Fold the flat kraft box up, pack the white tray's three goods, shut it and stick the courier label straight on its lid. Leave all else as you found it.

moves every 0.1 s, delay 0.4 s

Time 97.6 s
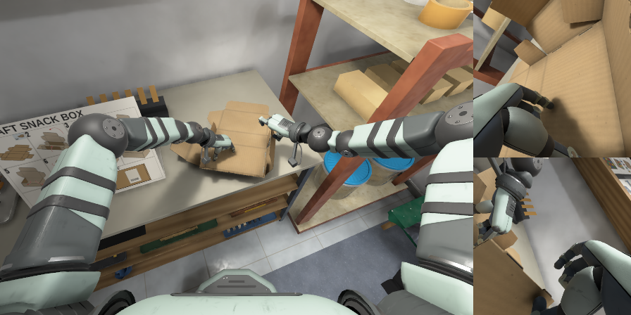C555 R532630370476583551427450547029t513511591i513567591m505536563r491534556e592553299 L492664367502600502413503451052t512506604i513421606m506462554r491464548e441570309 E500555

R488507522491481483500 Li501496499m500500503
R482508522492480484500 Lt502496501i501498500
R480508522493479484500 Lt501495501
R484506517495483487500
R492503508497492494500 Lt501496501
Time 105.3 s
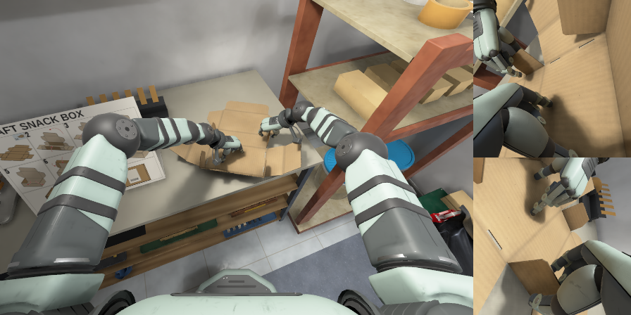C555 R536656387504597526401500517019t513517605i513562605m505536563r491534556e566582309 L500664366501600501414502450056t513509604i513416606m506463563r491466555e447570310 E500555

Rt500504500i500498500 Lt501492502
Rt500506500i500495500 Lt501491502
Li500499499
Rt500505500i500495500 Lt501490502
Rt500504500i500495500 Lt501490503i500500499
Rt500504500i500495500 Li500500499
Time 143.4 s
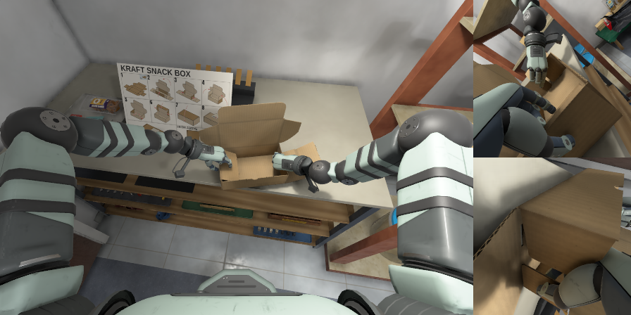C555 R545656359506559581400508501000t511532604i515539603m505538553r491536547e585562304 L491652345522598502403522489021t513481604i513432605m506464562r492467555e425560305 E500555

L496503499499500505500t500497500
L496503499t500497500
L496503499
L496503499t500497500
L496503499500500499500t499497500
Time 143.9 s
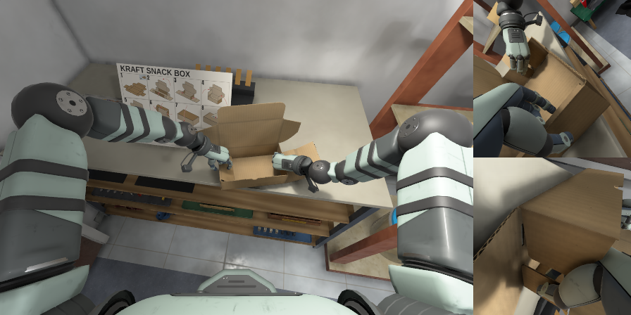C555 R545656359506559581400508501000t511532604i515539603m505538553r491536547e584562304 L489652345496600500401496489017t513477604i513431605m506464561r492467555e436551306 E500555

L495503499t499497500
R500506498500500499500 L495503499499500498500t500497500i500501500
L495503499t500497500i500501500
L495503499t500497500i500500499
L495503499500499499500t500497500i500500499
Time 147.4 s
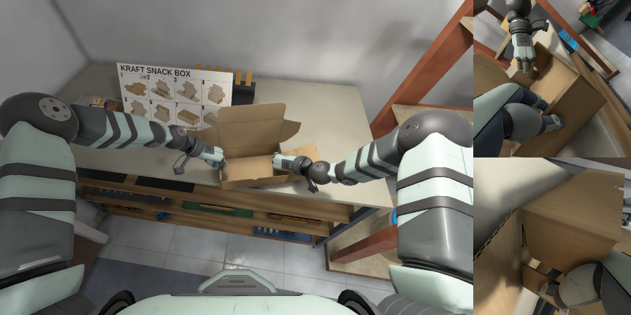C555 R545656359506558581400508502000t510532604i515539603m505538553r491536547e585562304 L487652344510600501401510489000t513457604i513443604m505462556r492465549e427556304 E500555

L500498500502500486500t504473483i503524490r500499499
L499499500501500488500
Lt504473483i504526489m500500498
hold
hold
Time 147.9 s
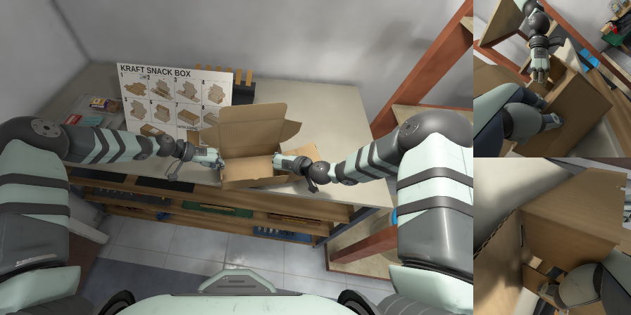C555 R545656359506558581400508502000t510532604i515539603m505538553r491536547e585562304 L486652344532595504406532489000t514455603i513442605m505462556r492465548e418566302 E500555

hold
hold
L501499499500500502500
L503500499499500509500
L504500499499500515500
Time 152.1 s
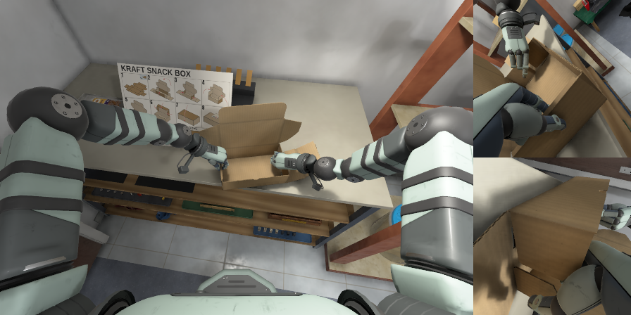C555 R545653358498563578400505494023t512514604i513564605m505537558r491534554e586559303 L488653345501600501401502490000t514459604i513446604m505462550r492464547e433553306 E500555

R513480496483513506500
R514481499483516507500
R514482499483517507500
R514482499483518506500
R515482499483518506500
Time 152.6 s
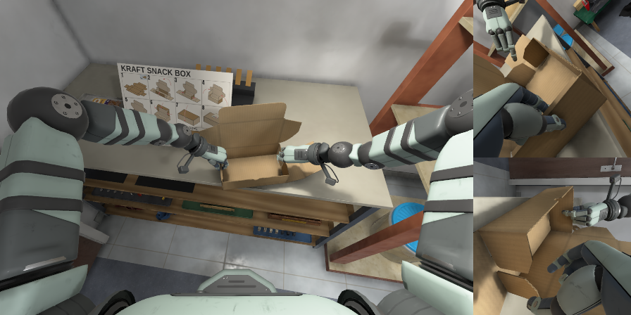C555 R549642352496579561400497497025t512513604i513565605m505537562r491534555e589544298 L488653345501600501401502490000t514459604i513446604m505462550r492464547e433554306 E500555

R515482499483517507500
R515483499484517507500
R515483499483517507500
R515483499483517507500
R512486500486514505500
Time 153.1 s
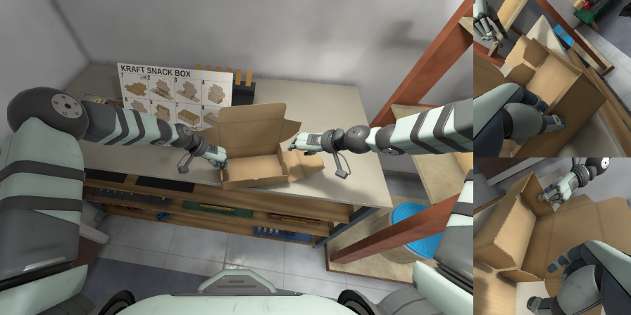C555 R557633350500594535406488531025t512513604i513565605m505537562r491534555e592534291 L488653345501600501401502490000t514459604i513446604m505462550r492464547e433554306 E500555

R506493500493507502500
hold
hold
R500501501500500500500
hold
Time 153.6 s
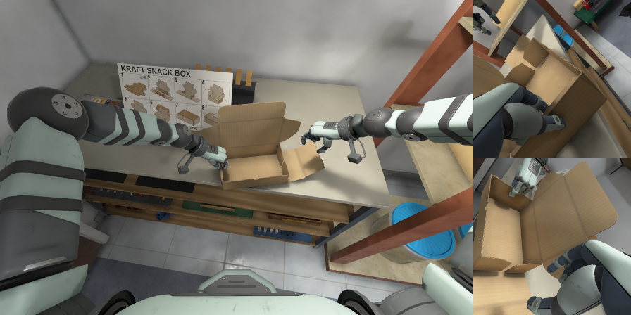C555 R564624348494600507421491560025t512513604i513565605m505537562r491534555e595529284 L488653345501600501401502489000t514459604i513446604m505461551r492464547e433554306 E500555

R506505502499504503500t500498500i500502500
R520513504496512509500
R532521506494519513500
R537524506494521514500 L498512499
R536524506494521514500
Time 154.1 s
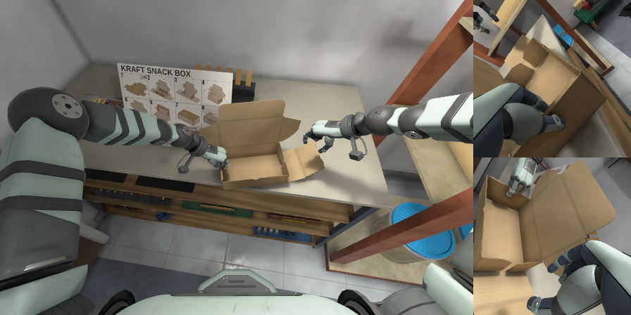C555 R564624348494600505422492562025t512513604i513565605m505537562r491534555e595529284 L488653345501600501401501490000t514459604i513446604m505461551r492464547e433554306 E500555

R535525506493521515500
R530529505494518515500
R522534504496512514500
R511536502497506513500
R497534500499500512500
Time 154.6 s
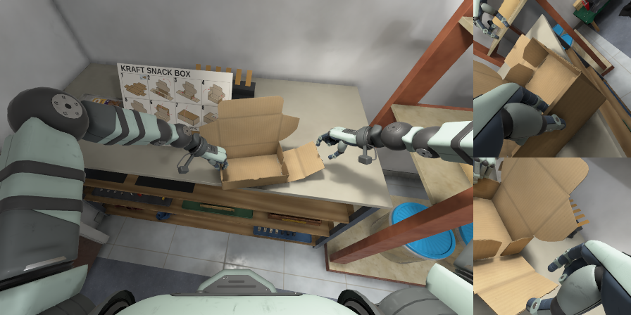C555 R578633350473596501447484584028t512512604i513567605m505537562r491534555e608543282 L488653345501600501401501489000t514458604i513446604m505461551r492464547e433554306 E500555

R486522499502495510500
R480503498505491506500
R477488499507487504500
R477482500510482503500
R478482501511480504500
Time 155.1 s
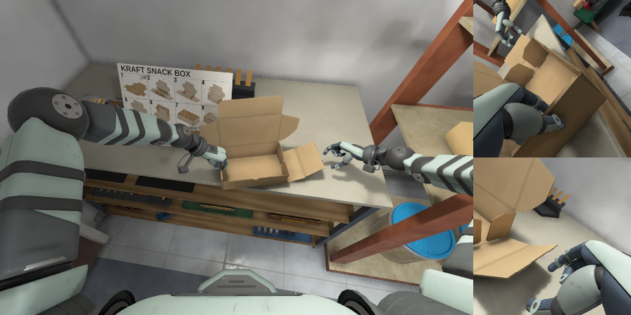C555 R587650352450587501468481593028t512512604i513567605m505537562r491534555e615566282 L488653345501600501401501489000t514458604i513446604m505461551r492464547e433554306 E500555

R479482502512478505500
R483486502510482504500
R491493501506490502500
hold
hold
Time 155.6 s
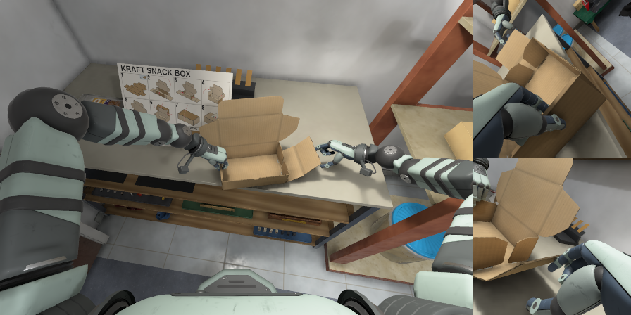C555 R576645351443582498447465577028t512512604i513567605m505537562r491534555e613572285 L488653345501600501401501489000t514458604i513446604m505461551r492464547e433554306 E500555

hold
hold
hold
R500500502
hold
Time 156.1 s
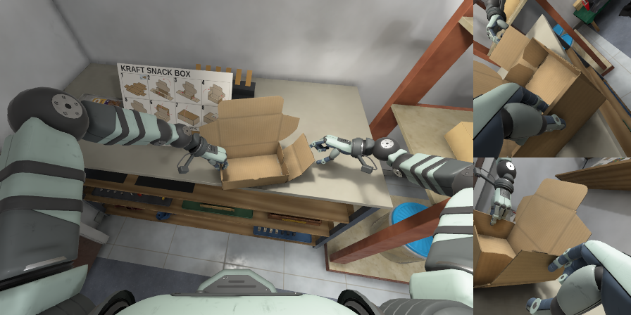C555 R571641352440580496436456563028t512512604i513567605m505537562r491534555e610576287 L488653345501600501401501490000t514458604i513446604m505461551r492464547e433554306 E500555

R499501501
hold
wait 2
R500500501e504500497
Re507501492
hold
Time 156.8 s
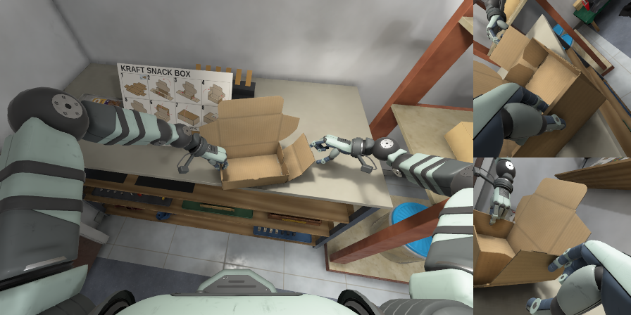C555 R571642352440580496437456563028t512512604i513567605m505537562r491534555e610577287 L488653345501600501401501490000t514458604i513446604m505461551r492464547e433554306 E500555

R499500500500499500500e505501495
R492498501505492502500e498512501
R485496502511483505500e489527508
R482497502515479506500e480538511
R481497502515478506500e475538513
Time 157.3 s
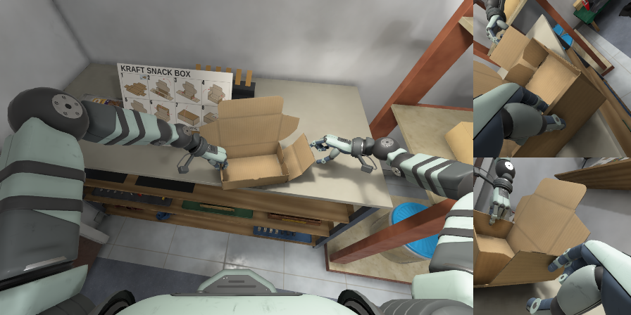C555 R571642352440580496436456563028t512512604i513567605m505537562r491534555e612577285 L488653345501600501401501489000t514458604i513446604m505461551r492464547e433554306 E500555

R479499500516478505500e471534514
R478500500516479505500e470526514
R475502499515481504500e473515514
R472503499514483503500i500501500e477506513
R471508499510489501500i500501501
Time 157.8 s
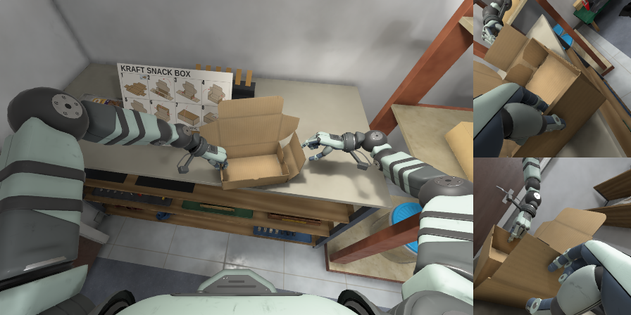C555 R563639353435576493426439528028t512512604i513567605m505537562r491534555e606590288 L488653345501600501401501490000t514458604i513446604m505461551r492464547e433554306 E500555

R473513498505495499500
R480517497502498496500
R487517498501499494500
R494511499501500495500
hold
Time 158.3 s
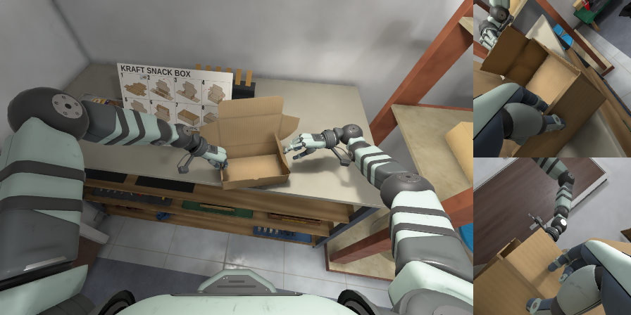C555 R550642352434575492426433492028t512512604i513568605m505537562r491534555e593598295 L488653345501600501401501490000t514458604i513446604m505461551r492464547e433554306 E500555

R499501500
R499501500
Rt500501500i500501499
R498502500500500494500t500504500
R496502500501499487500t500505500
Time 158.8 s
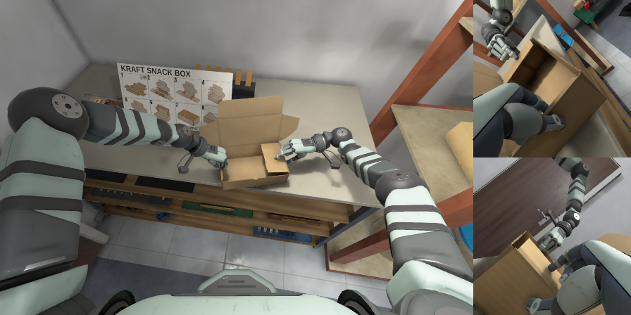C555 R545648352439579493422438490028t512512604i513568606m505537562r491534555e591598296 L488653345501600501401501490000t514458604i513446604m505461551r492464547e433554306 E500555

R496502501502499483500t500505500
R497503500502500482500t500504500
R497503500503500482500t500504500
R498504500503500482500t500501500i500497500
R499504500502500481500t501505499i501492500m500500499r500500499
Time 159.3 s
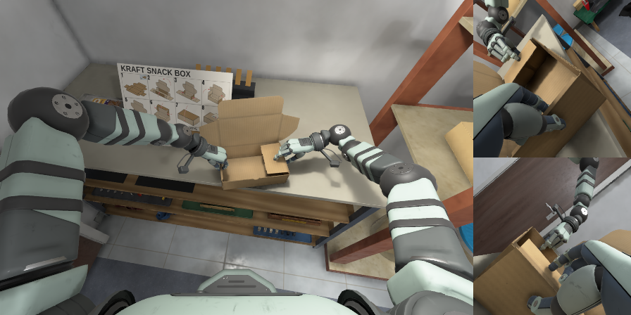C555 R545648351449586493415448489025t512515604i513569605m505537562r491534555e591593298 L488653345501600501401501490000t514458604i513446604m505461551r492464547e433554306 E500555

R500504500502500481500t501506499i501491500m500500498
R501504500502500482500r500500498
R502504500502500482500t500505499i500494499m500500498
R502503500502500485500t500505499i500494499
R502502500501500489500
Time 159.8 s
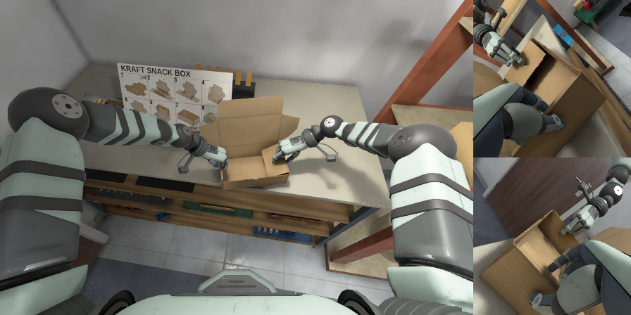C555 R545650352479598498403479488020t513519604i513565605m505537562r491534555e586571305 L488653345501600501401501490000t514458604i513446604m505461551r492464547e433554306 E500555

R503501500t500503500i501494500
R503501500500500498500
R503500501500500500500t500502500
R503500501500499501500t500503500i500494499
Ri500494499
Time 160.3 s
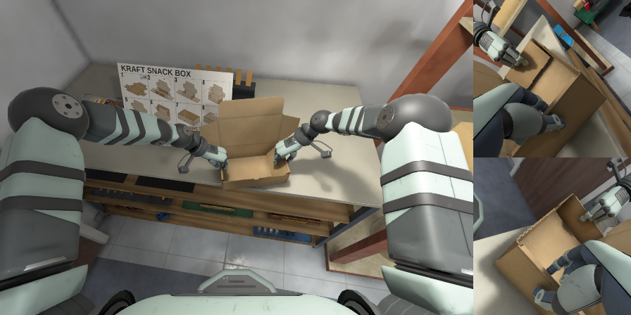C555 R547652352505600501401505488011t513525603i513561605m505537560r491534553e574557307 L488653345501600501401502490000t514458604i513446604m505461551r492464547e433554306 E500555

R502500500500500501500i500493499
Rt500502500
Rt500502500i501493499
Rt500502500 L500500500500500500500
Rt500502500i501494499
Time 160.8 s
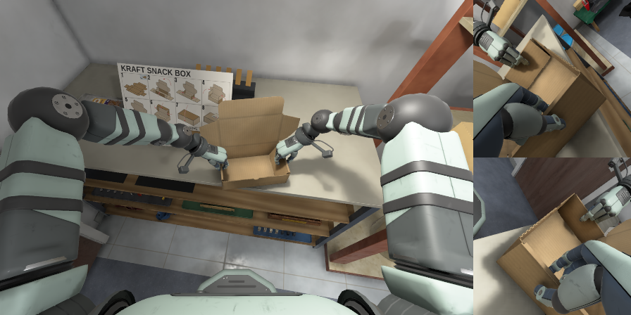C555 R548652352505600501401505487007t513528603i513559605m505537559r491534553e574557307 L488653345501600501401502490000t514458604i513446604m505461551r492464547e433554306 E500555

Rt500503499i501494498 Lt504468480i505527487
Rt500505499i500493499r500500499
Rt500506498i500493498m500500499
Rt500508498i500492498r500501499
R499499498t500509497i501491498 L498505497499500501500
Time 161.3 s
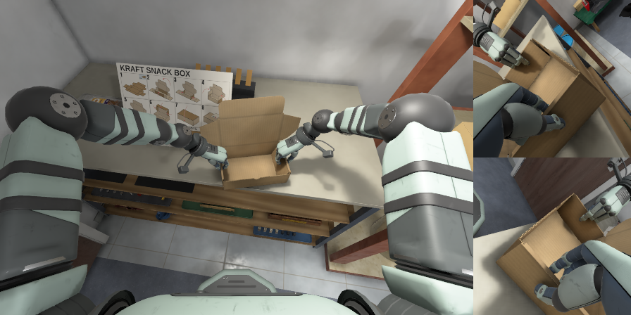C555 R548651351504600501401504488004t513530603i513556605m505537559r491534553e574557306 L488653344502600501401502490000t514458604i513445604m505462552r492464547e433553305 E500555

R500499497500500501500t501510497i502491498 L497511495498499502500
R500499497t501511496i501490497m500500499r500500499 L496512494
Rt502513495i502489496
R499501499t502514495i502487496 L496512495
Ri503486495m500500499r500500499
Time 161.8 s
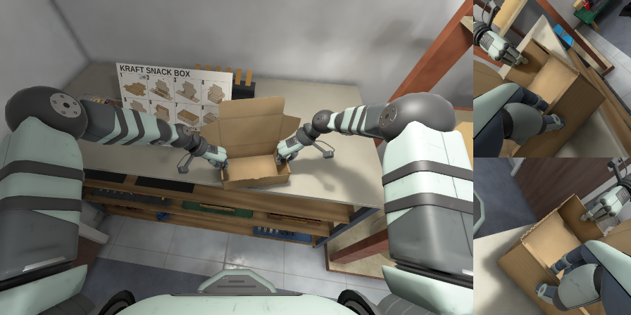C555 R548651351504600501401504488001t513531603i513552605m505537558r491535552e574556306 L488653344501600501401501490000t514457604i513445605m505461552r492464547e433553305 E500555

Rt502516494i502485495
R499499499499500504500t502517493i502484494
R500499499499500509500t502518492i502483493m500500499
R502499500498500512500t502520491i503482493r500501499
R502499500498499513500
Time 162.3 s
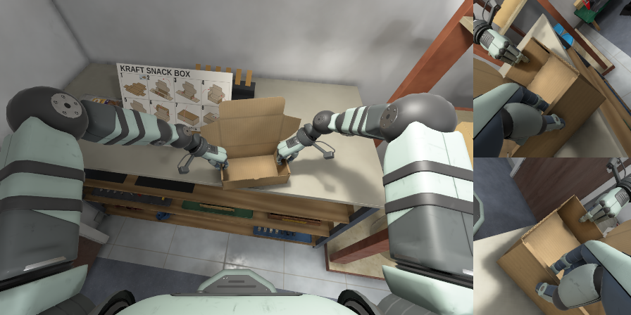C555 R548652351503600501401503488000t513532603i514552605m506537557r491535551e574557306 L488653345501600502401501489000t514457604i513445605m505461552r492464547e433553305 E500555

R501499500498500513500t503521491i504481492
R501499500499500513500t503521490i503483492m500500499r500500499
R501499499499500513500t503522489i502482491
R501499498498500514500i497480490
R501499499498500514500t501523488i499479489r500500499
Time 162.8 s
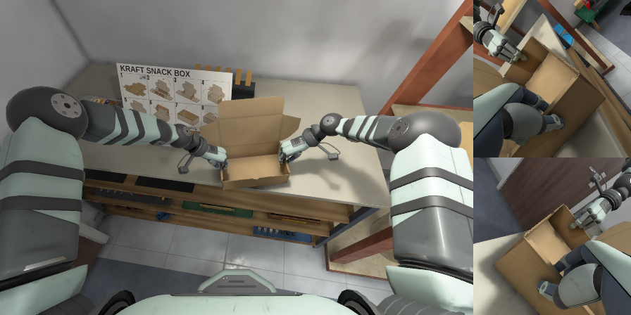C555 R548651351485599498402485487000t513534603i514548604m506537556r491535550e582564305 L488653345501600502401501489000t514458604i514445605m505461552r492464547e432553305 E500555

R501500500498500513500i501477488
R500500500499500509500t503523488i503476487m500501499
R500499500t504523487i505475486
Rt504524486i505474485r500501499
R499498499500501501500t504525486i505473485m500500499
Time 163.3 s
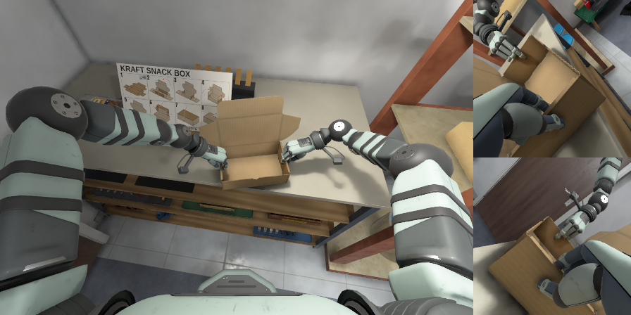C555 R548651351462592495408462488000t514537602i514550605m506537555r491535548e590581301 L487653345501600502401501489000t514458604i514445605m505461552r492464547e432553306 E500555

hold
hold
R497499499500499495500
R495500499501499488500
R494501499502499484500t505525485i506472484
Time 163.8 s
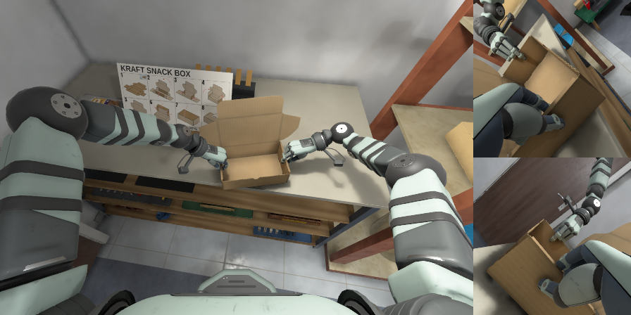C555 R549651351457590495410457489000t513537602i514550604m506538554r491536547e592587299 L488653345501600501401501489000t514457604i514445605m505461551r492464547e433553306 E500555

R494502498503500482500
R493502498503500481500
R493502498502500481500
R495504499501500485500i505474485
R497506499501500491500i505475486
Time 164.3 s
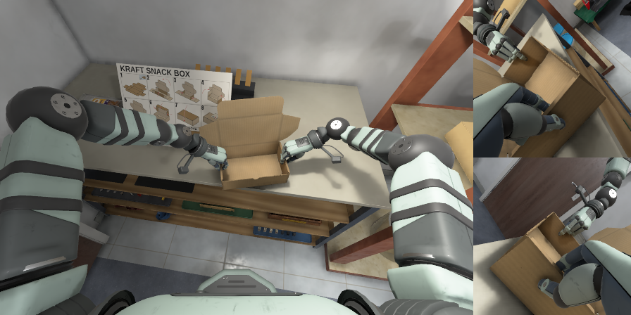C555 R548651351474597497404474487000t513537602i513549604m506538553r491536547e588576303 L487653345501600501401501489000t514458604i514445604m505461552r492464547e432553306 E500555

hold
R499506499500500498500
Rt505528483
hold
Rt504527484i504476487
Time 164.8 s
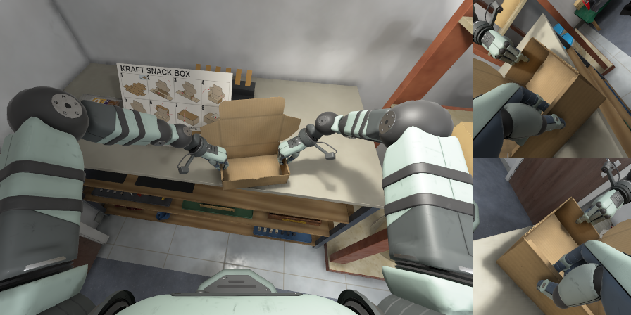C555 R548652351499600501401499488000t514535603i514548604m506538553r491536547e576560307 L488653345501600502401501489000t514457604i514445604m505461552r492464547e433553306 E500555

R499507498t503521490i503482492m500500499
R500509498t503516493i502487495
R501511499t502513495i501490497
R501513499t502510496i501493497
R502513499t500508497i501492497
Rt500507498i501493498m500500501
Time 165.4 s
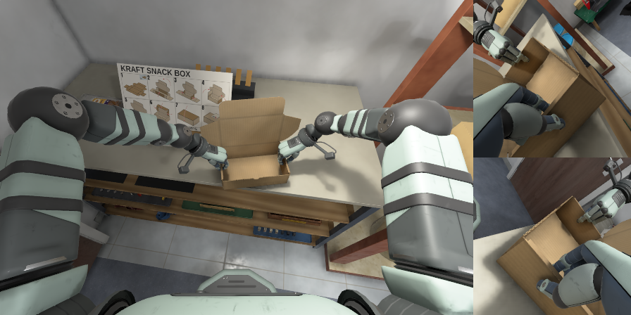C555 R548652352500600501401500488000t514535603i514548604m506538553r491536547e575560307 L488653345501600502401501489000t514457604i514445604m505461552r492464547e433553306 E500555

Rt499506498i500494498
Rt499506498i500495498
Rt499506498
R502511498i501496499
Rt500505498
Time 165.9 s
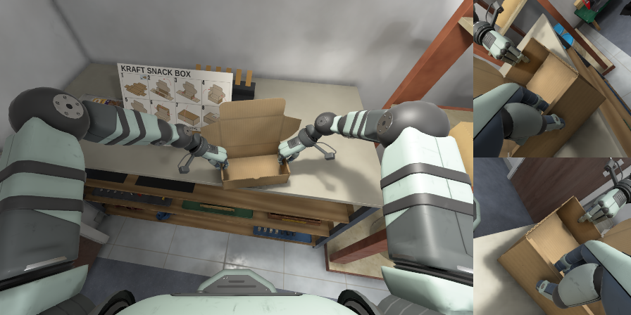C555 R549653352499600502401500487000t514534603i514548604m506538551r491536547e576561308 L488653346501600502401501489000t514457604i514445605m505461552r492464547e433554307 E500555

Ri501497499
R502508498t500502499i500498499m500500501
R502504498t500501500i499500500
R501501498498500501500
R501497498498500502500t500501500i500499500
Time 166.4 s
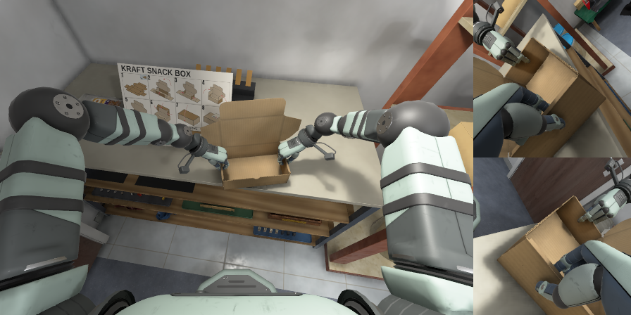C555 R549653352500600502401500487000t514533603i514548604m506538550r491536547e576561308 L488653345501600502401501489000t514457604i514445605m505461552r492464547e433554307 E500555

R501496498498501508500t500501500
R502497499498501515500t500499500i500499499r500500501
R503499499497500519500i500498499m500500501
R504500499497500519500 L497512496
R504501500498500519500
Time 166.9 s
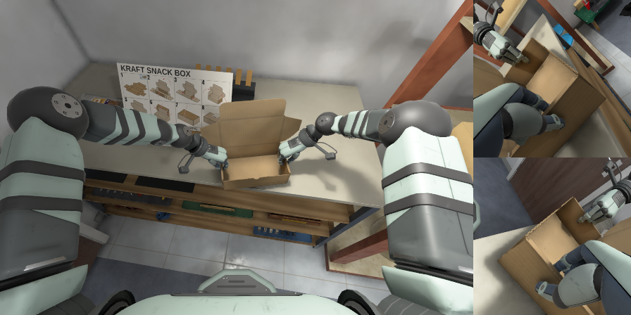C555 R549652351498600500401499487000t514533604i513550604m506539551r491536547e576560307 L488653345501600501401501489000t514457604i514445604m505461552r492464547e433553306 E500555

R503501500498500519500
R504501499498501513500i500497499
R503500499499501506500
Ri501494499
Ri501493498
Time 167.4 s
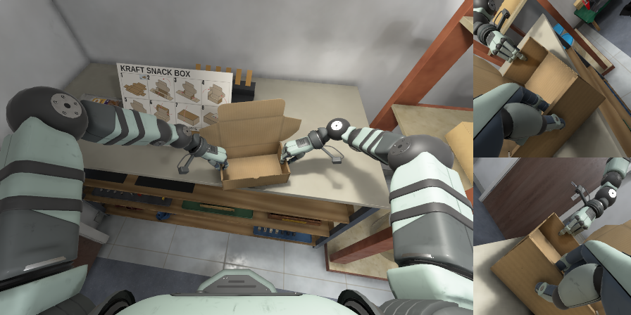C555 R548651351468595496406467488000t514532604i513551604m506539552r491536548e589580302 L488653345501600501401501489000t514457604i514445604m505461552r492464547e433553306 E500555

Rt499497501i500499500m500498504r500498504
Rt499501501i500502500m499498510r500497507
Rt499502501
Rt499504500
Rt500505500i500499500
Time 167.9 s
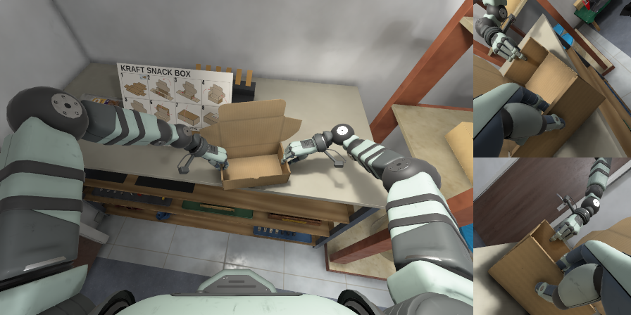C555 R549652351456590494411456489001t514532603i513553605m506539552r491536548e592590299 L488653345501600501401502489000t514457604i514445605m505461552r492464547e433553306 E500555

Rt500504498i500495499m500500501
Rt502514494i502485495m500500499r500501499
Rt503524487i504474489m500500497r500500497
Rt504528482i506470484
Rt504527483i505471485m500500497r500500498
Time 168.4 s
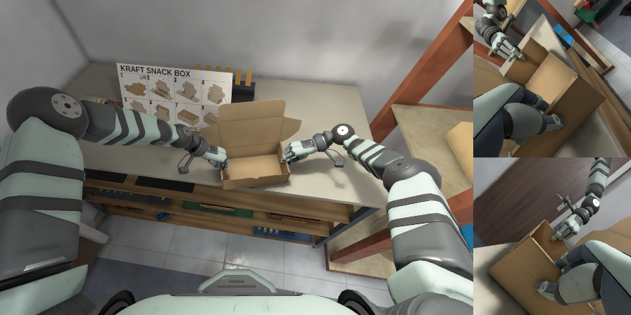C555 R549651351456590495411456489000t513534604i513556605m505536562r491533555e591589299 L488653345501600501401501489000t514457604i514445604m505461552r492464547e433553306 E500555

Rt503526484m500500497r500500498
Rt504525485r500500498
Rm500500497r500500498
Rr500500498
hold
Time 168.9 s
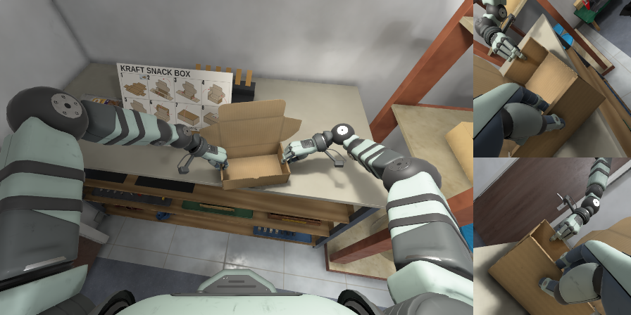C555 R549652351457590495411456489000t513539602i514553604m505536559r491534552e591589299 L488653345501600501401501489000t514457604i514445604m505461552r492464547e433553306 E500555

Rm500500498r500501498
hold
hold
R499498498m500501499r500501499
hold
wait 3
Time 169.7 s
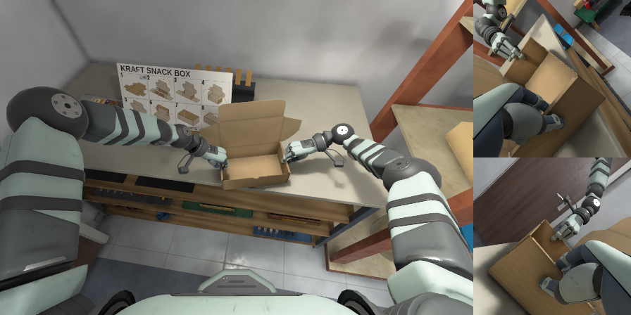C555 R549651351457590495411456489000t513539602i514552604m505536554r491535548e591589299 L488653345501600501401501489000t514457604i514445604m505461552r492464547e433553306 E500555

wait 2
R496500499501500493500
R494500498502500486500
R494499498503499482500
R494500498502499482500
R494500499502500482500
R494501499502500481500t505527483i505474486r500501499
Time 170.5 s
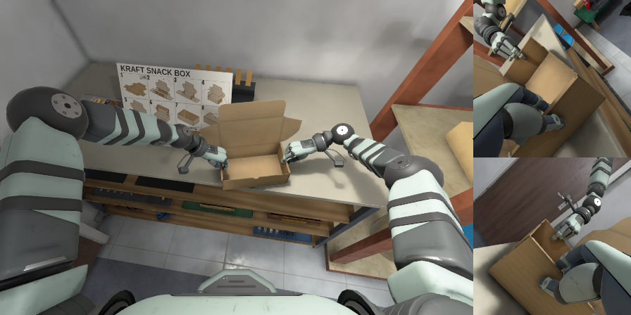C555 R549652350460592495409460489000t513539603i514552604m505537553r491535547e591586300 L488653345501600501401501489000t514458604i514445604m505461552r492464547e432553306 E500555

R494502498502500481500
R495503498502500482500
R497505499502499486500t504530482i504477488
R499506499501499490500
R500506499
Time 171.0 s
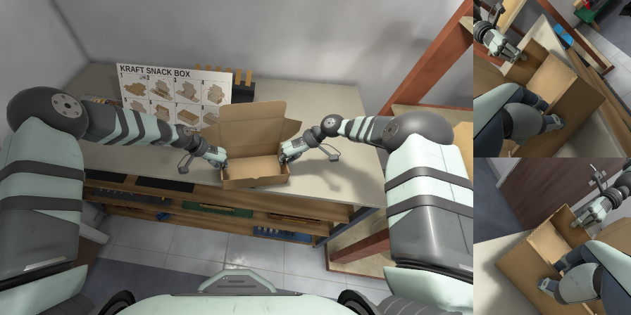C555 R549652350492600499401492488000t514537603i514550604m505537553r491536547e578563306 L488653345501600501401501489000t514458604i514445604m505461552r492464547e433553306 E500555

hold
hold
R500508498t503523487i502484493
R500510498t502519491i501489496
R500511498t501515493i500492498
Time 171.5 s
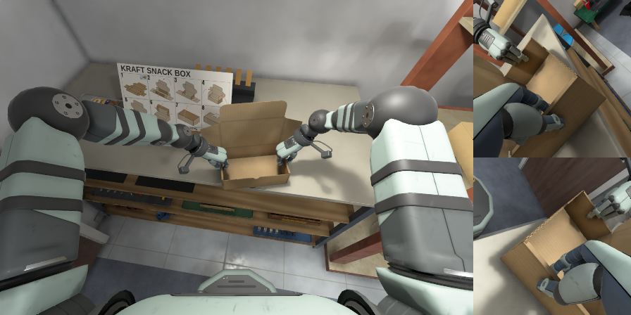C555 R549652351513599503402513488000t514536604i515548603m505537553r491536547e566554308 L488653345501600502401501489000t514457604i514445604m505461552r492464547e433553306 E500555

R500512498t501513494i500495499
Rt500511496
R500510499t500509496i501495498
Rt500509497i501496499
Rt500508497
Ri500497500
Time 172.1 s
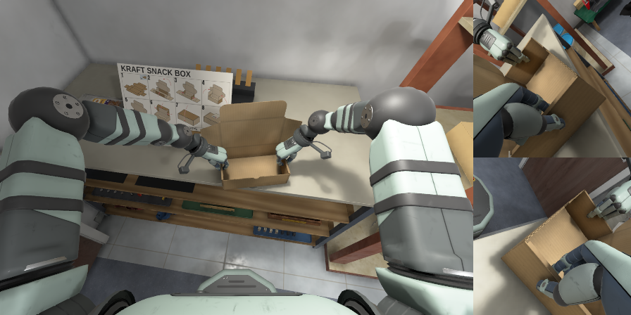C555 R549653351513599503402514488000t514535603i513549604m505537552r491536547e566555308 L488653345501600502401501489000t514457604i514445604m505461552r492464547e433554307 E500555

hold
Rt500506498i500498499m500500501
R500506498499501501500t500502499i500499499
R500504498498501502500t500499500i501500500m500500501
R500502498498501503500i500501500
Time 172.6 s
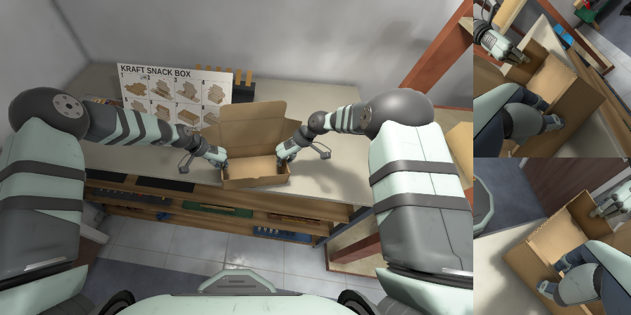C555 R549653351513599503402514488000t514534604i514549603m505538551r491536547e566555309 L488653345501600502401501489000t514457604i514445604m505461552r492464547e433554307 E500555

R501500498499500504500i500501500
R500499498499500504500t500499500i500502500
R500497499499500504500t500497500i500503500
R499496500499501504500t500491500i500508501m500500502r500499502
R499496500500501504500t500489500i499508501m500498506r500498505
Rm500498507r500498506
